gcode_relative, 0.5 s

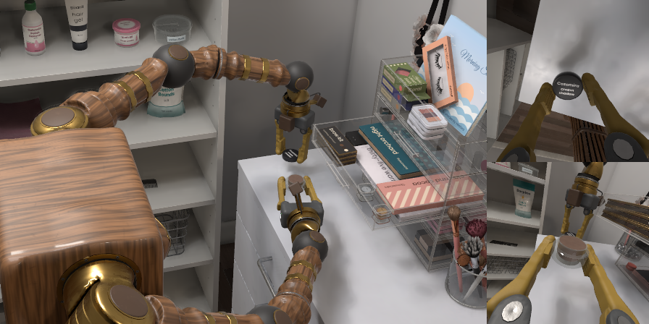R 528 272 99, 21 98 0, 98 -21 0, 38. L 589 443 61, 1 0 -100, 62 -79 1, 43. Camera -57 -1032 1180, 27 76 -58, 95 -31 4

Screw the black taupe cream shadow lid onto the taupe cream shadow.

T1 G91 G1 X0.0 Y0.0 Z0.0 A0.0 B0.0 C0.0 S28.2
T2 G91 G1 X-34.5 Y-25.4 Z58.1 A-0.1 B-0.2 C56.3 S33.7
